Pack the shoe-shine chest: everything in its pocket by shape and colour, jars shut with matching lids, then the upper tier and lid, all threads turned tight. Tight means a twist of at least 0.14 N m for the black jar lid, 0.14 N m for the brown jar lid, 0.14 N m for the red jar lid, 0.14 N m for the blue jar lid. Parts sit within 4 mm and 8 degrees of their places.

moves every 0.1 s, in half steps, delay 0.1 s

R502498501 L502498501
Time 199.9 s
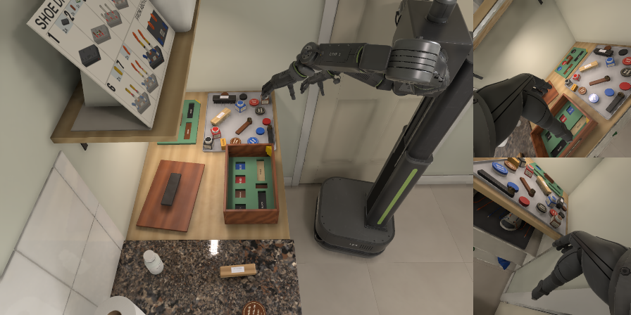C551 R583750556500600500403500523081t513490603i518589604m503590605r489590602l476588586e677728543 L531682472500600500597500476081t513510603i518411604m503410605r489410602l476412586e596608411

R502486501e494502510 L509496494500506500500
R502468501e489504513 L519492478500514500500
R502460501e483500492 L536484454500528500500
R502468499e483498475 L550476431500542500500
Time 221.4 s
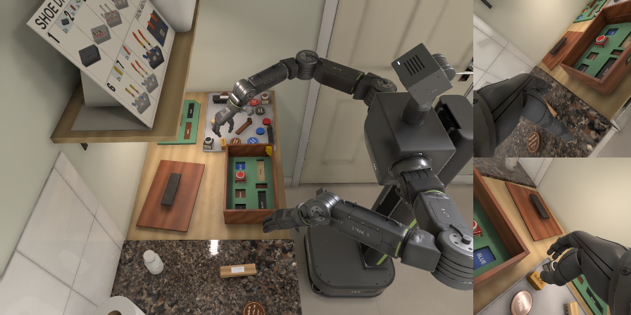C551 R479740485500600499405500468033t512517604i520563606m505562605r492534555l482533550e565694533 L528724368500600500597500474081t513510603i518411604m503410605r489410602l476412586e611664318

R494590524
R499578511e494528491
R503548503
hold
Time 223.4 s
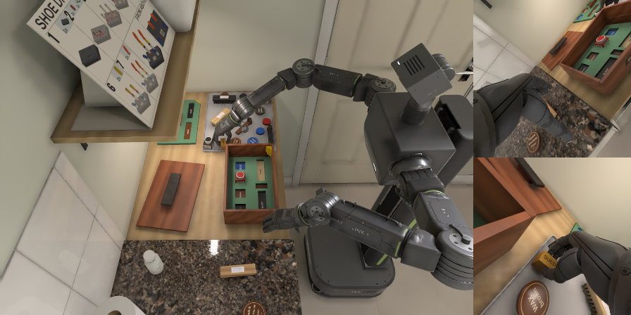C551 R477762490500600500401500486019t513524604i520556605m505556605r492534554l482533549e564703531 L528724368500600500597500474081t513510603i518411604m503410605r489410602l476412586e611664318

R528378466498474499500r500500498e510448514
R544368445498458499500t501516495r500500498l500500498e509446512
R552376431496448499500r499500498l500500498e508452508
R554410428495446497500
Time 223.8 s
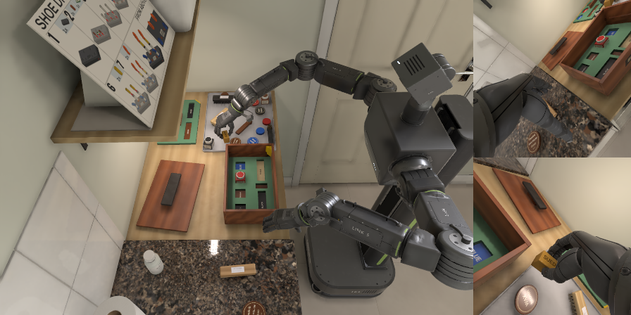C551 R481743484500600499404500471019t513524604i520555605m505555605r492534551l483533547e566696534 L528724368500600500597500474081t513510603i518411604m503410605r489410602l476412586e611664318

R552446431493450498500r500500498l500500498
R551478433493450498500
R554498428494446500500
R564516413492436500500r500501498l500501499
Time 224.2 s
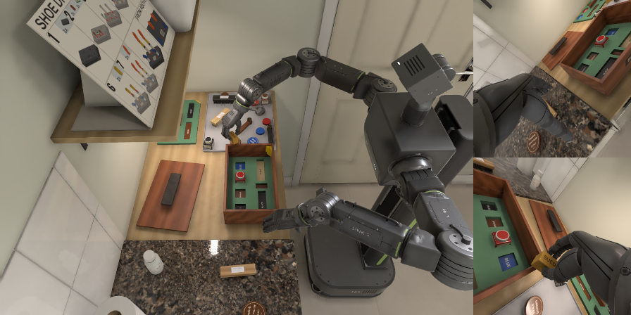C551 R490734472502600496417500444019t512524604i520555605m505555605r492534549l482533545e566692534 L528724367500600500597500474081t513510603i518411604m503410605r489410602l476412586e611664318

R575530400490426501500
R582540388488418501500e480544470
R586548385488414503500
R587554382488414503500
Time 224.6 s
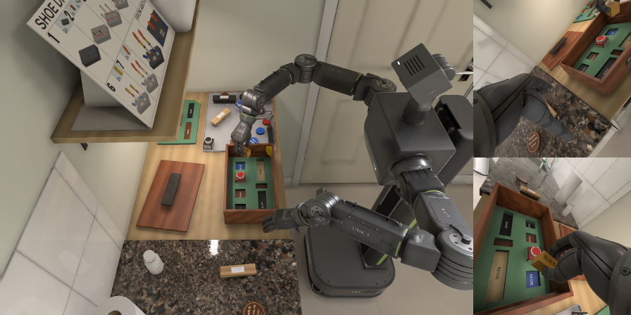C551 R501739455504600493448496415019t512524604i520555605m505555605r492535548l482534544e564698532 L528724368500600500597500474081t513510603i518411604m503410605r489410602l476412586e611664318

R584556387486418504500r499501499l500501499
R569558408488432503500
R551560433490450503500
R531560461494470502500
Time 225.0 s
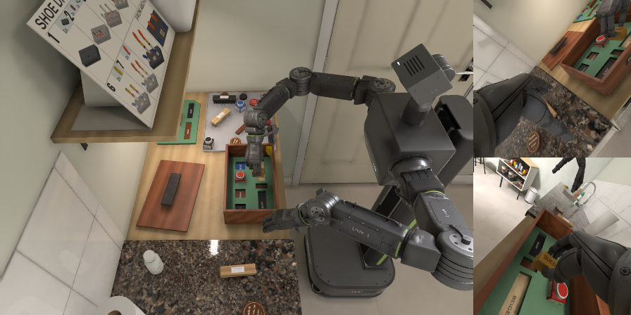C551 R514749437506599489489489401019t512524604i520555605m505555605r491535547l482535543e560707523 L528724367500600500597500474081t513510603i518411604m503410605r489410602l476412586e611664318

R516556483
R508540498
hold
R502506501
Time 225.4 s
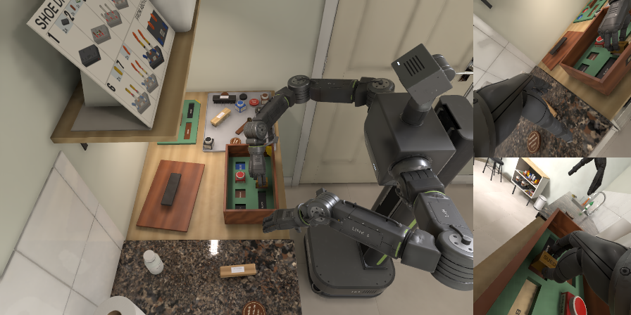C551 R517757434507599488499488401019t512524604i520555605m505555605r491536547l482535543e559714519 L528724367500600500597500474081t513510603i518411604m503410605r489410602l476412586e611664318

hold
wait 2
R502504501501502502500e500496500
R502510501e500496500
R500510506
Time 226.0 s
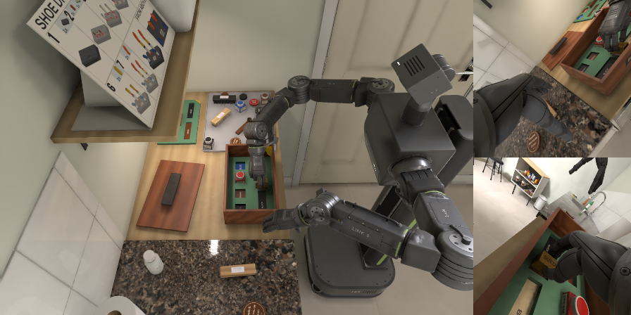C551 R517758434507599488499488401019t512524604i520555605m505555605r491536547l482535543e559714519 L528724367500600500597500474081t513510603i518411604m503410605r489410602l476412586e611664318

R496506509
hold
R497502505501500502500
R502504499510500506500
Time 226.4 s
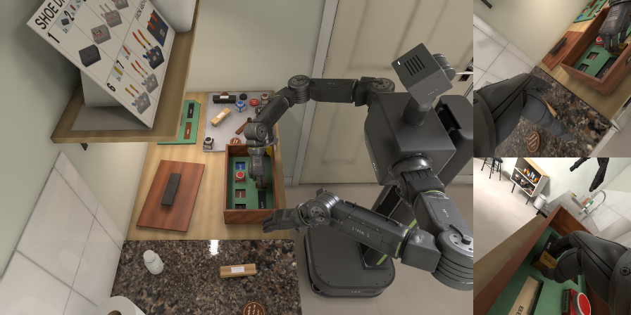C551 R516759434506599488498488401019t512524604i520555605m505555605r491536547l482535543e560714519 L528724367500600500597500474081t513510603i518411604m503410605r489410602l476412586e611664318

R505508495517500510500
R507514494520500511500
R507518494517500510500
R505514497
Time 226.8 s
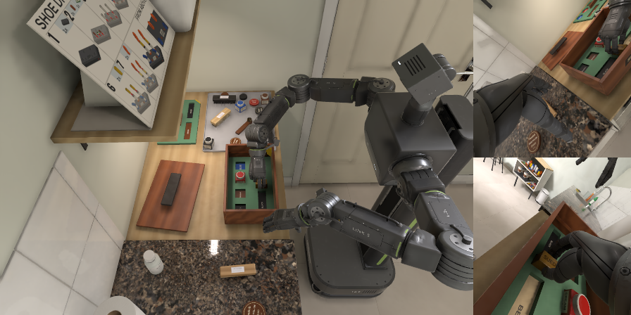C551 R516761434502600495498495400019t513524604i520555605m505555605r491536547l482535543e559712518 L528724367500600500597500474081t513510603i518411604m503410605r489410602l476412586e611664318

hold
R504502499
hold
hold
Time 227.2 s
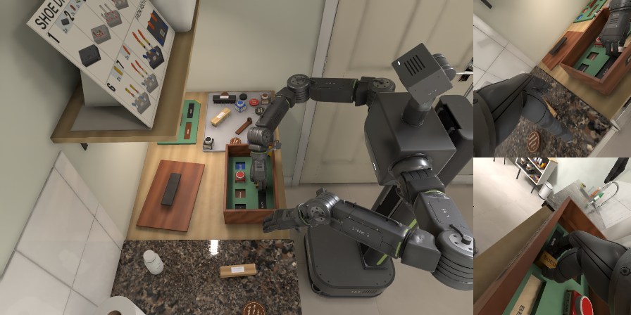C551 R516763433499600499499499400019t512524604i520555605m505555605r491536547l482535543e558711517 L528724367500600500597500474081t513510603i518411604m503410605r489410602l476412586e611664318

hold
R502498501t501508498i500496499m500495498
Rt500501500i500501500m500500501
Rt500499500m500501500
R503494503t500501500
R502474508500502500500t500500499i500501500
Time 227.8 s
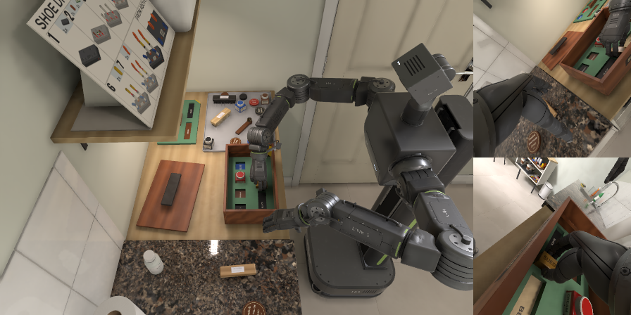C551 R516762433499600499499499400022t512522605i520556606m506556606r491536547l482535543e558711517 L528724367500600500597500474081t513510603i518411604m503410605r489410602l476412586e611664318

R500452516501504502500t500499500i500502500m500501500
R494428547501510502500t500493500i500508500m500508500r500500501l500500501
R488416582501516504500t500485500i500512500m500515499r501497503l500500503e523450564
R484418614502524506500t500487500i500512500m500513500r500499505l500499503
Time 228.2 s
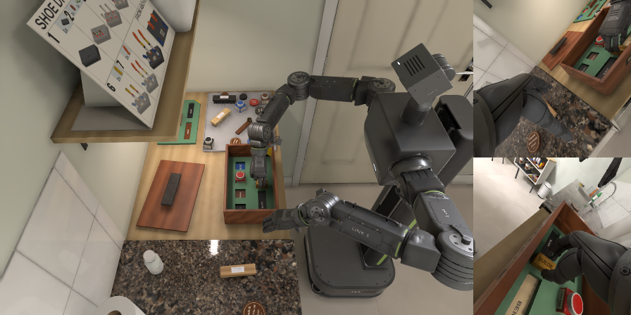C551 R516756436499600500496500400026t512520604i520559606m506559605r491536547l482535543e559708519 L528724367500600500597500474081t513510603i518411604m503410605r489410602l476412586e611664318

R481426633502528506500t500492500i500507500m500507500r500499503l501498505
R479440642502530506500r500500502l500499503
R480452637502528506500r500501503
R483470618502524506500l500500501
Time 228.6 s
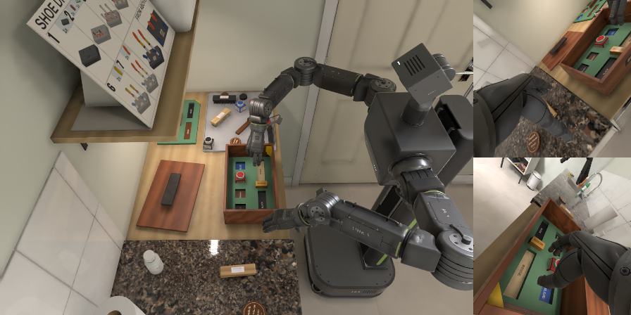C551 R513744456495600501481500402050t512508604i520570606m506571605r491534551l482534548e566701534 L528724368500600500597500474081t513510603i518411604m503410605r489410602l476412586e611664318

R486484597501520504500r500501503e542488549
R486496590501520504500
R486500597501522504500l501500501
R483506616500526506500r500499501
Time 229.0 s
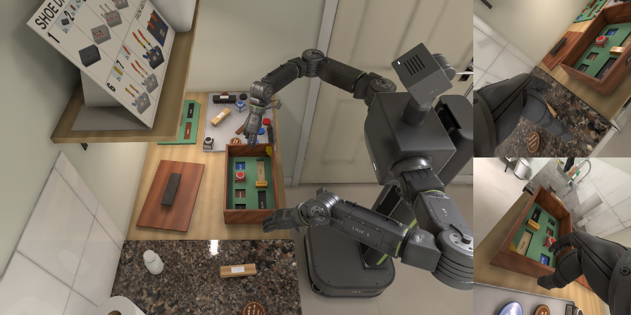C551 R510740474493600502469499405050t512508604i520570606m506571605r492535555l482534549e574699544 L528724368500600500597500474081t513510603i518411604m503410605r489410602l476412586e611664318

R480512637500528508500
R477516651500530508500l500499501
R476518655500532508500
R476520655498534509500e550502534
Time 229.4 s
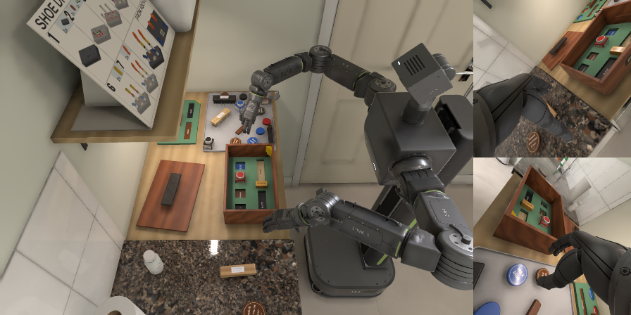C551 R506742496489599503454498411050t512508604i520570606m506571605r492534556l482533550e584701552 L528724368500600500597500474081t513510603i518411604m503410605r489410602l476412586e611664318

R476520655498534509500
R476520655498534509500
R476520655498532509500
R476522653498532509500
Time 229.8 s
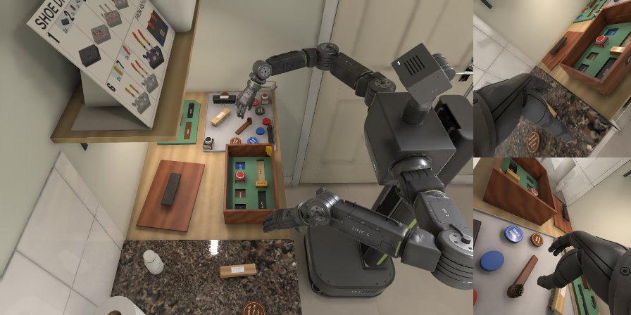C551 R501745521485599504438494422050t512508604i520570606m506571605r492534556l482533550e592702558 L528724368500600500597500474081t513510603i518411604m503410605r489410602l476412586e611664318

R477524644498530509500
R483532616500526508500
R488534582500518506500
R495528545501510504500
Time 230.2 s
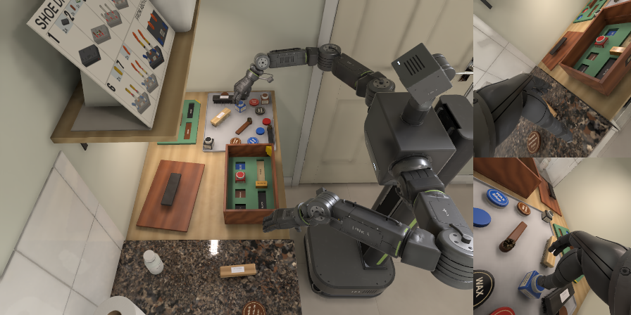C551 R497749546481598505426489433050t512508604i520570606m506571605r492534556l482533550e595704559 L528724368500600500597500474081t513510603i518411604m503410605r489410602l476412586e611664318

hold
hold
hold
hold
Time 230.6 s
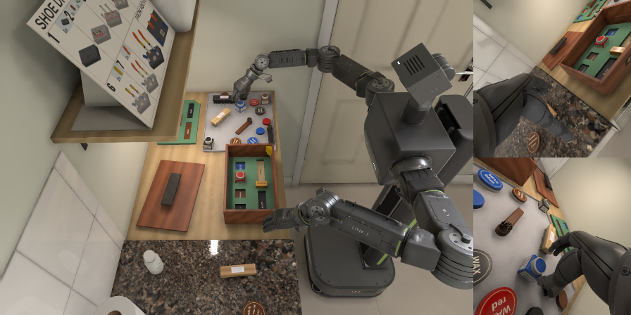C551 R496753552480598506423488437050t512508604i520570606m506571605r492534556l482533550e595706559 L528724368500600500597500474081t513510603i518411604m503410605r489410602l476412586e611664318

hold
hold
R501498496
hold
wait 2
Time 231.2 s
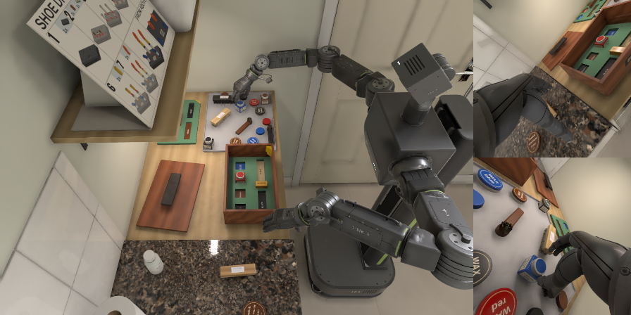C551 R496753551480598506423488437050t512508604i520570606m506571605r492534556l482533550e595706559 L528724368500600500597500474081t513510603i518411604m503410605r489410602l476412586e611664318

hold
R504518499
R502538499498500501500
R502552499e494514493
R502552499t500503500i500498500m500497500
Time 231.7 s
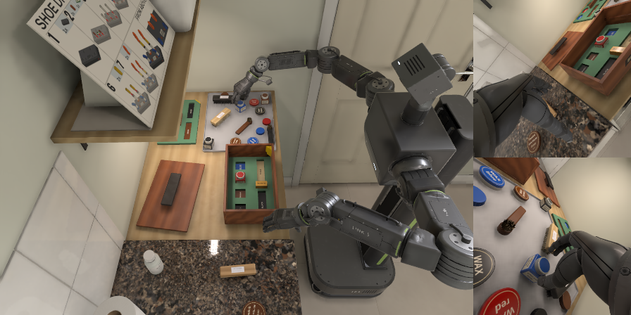C551 R496757551480598505423488437050t512508604i520570606m506571605r492534556l482533550e595707559 L528724368500600500597500474081t513510603i518411604m503410605r489410602l476412586e611664318

R502538499t500508500i500492500m500492500
R503522497t501503500i500499500m500499500
Rt501509499i500496499m500496499r500500499l500500499
Rt500503500i500496500m500496500r500500499l501500500
